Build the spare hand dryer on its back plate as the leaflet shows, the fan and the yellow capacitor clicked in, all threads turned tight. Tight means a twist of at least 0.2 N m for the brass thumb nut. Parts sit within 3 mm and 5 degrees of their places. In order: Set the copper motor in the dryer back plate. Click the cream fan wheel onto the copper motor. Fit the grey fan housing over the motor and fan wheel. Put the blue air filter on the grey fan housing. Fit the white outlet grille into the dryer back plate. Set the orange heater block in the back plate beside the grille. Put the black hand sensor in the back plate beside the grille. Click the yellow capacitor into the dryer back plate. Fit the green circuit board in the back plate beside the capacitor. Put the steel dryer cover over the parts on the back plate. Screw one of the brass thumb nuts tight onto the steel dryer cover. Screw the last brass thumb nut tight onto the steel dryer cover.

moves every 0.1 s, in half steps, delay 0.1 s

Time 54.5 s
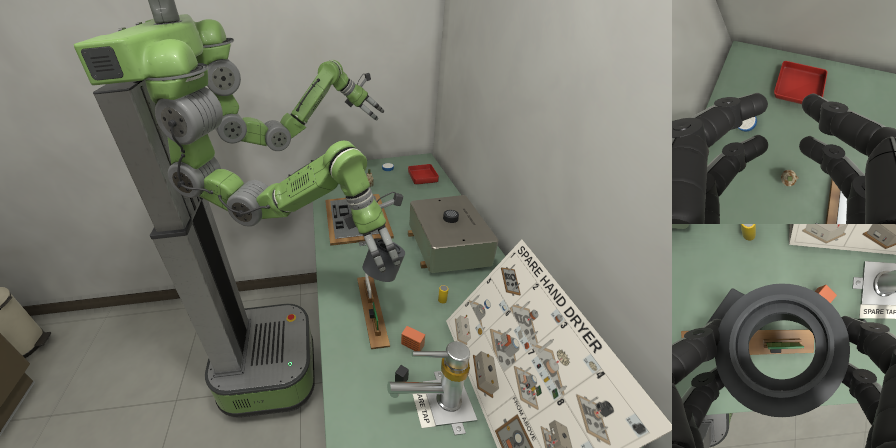C535 R518642420532594487512483402076t519453647i518545647m482545647r482453647e434618453 L532619615568571520528500404025t519520647i518480646m482480647r482521647e433621576

R498500498
hold
hold
hold
B503499502
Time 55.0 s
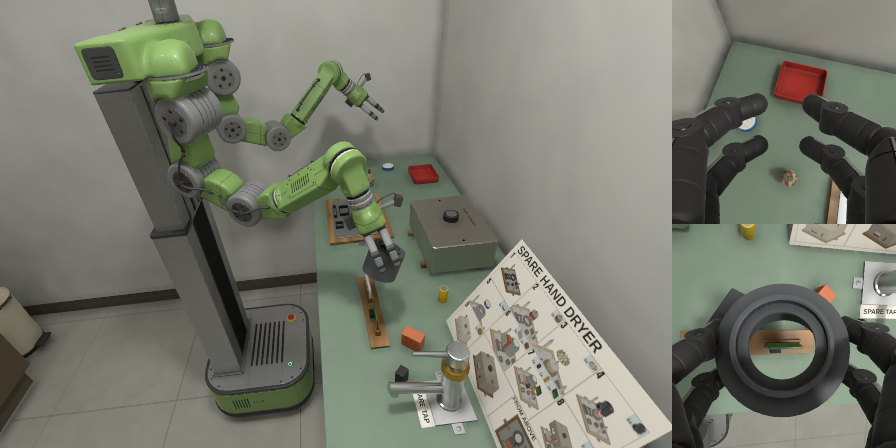C535 R518642420532594487512483402076t519453647i518545647m482545647r482453647e434618453 L532619615568571520528500404025t519520647i518480646m482480647r482521647e433621576

B511496507
R500500500 B522493515
B533490523
B542487530
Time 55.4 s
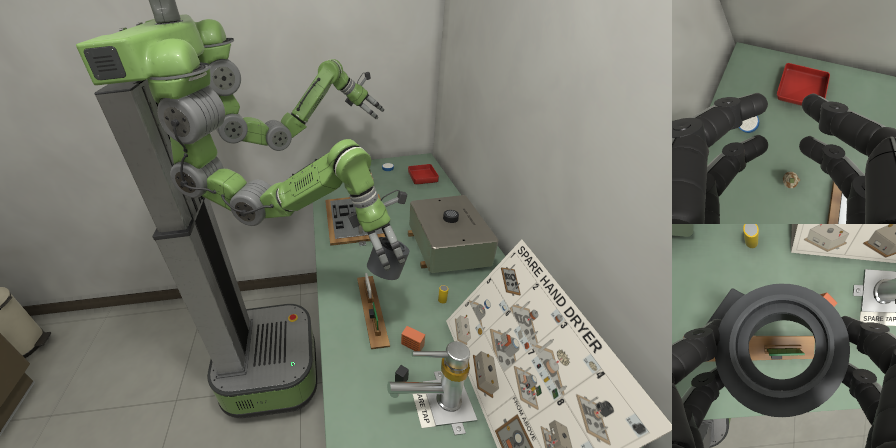C535 R525641423533594488514483403076t519453647i518545647m482545647r482453647e445618453 L533618618568570522531500405025t519520647i518480646m482480647r482521647e439621576

B548485534
B551484536
B551484535
R494496501500500500500 B547486533
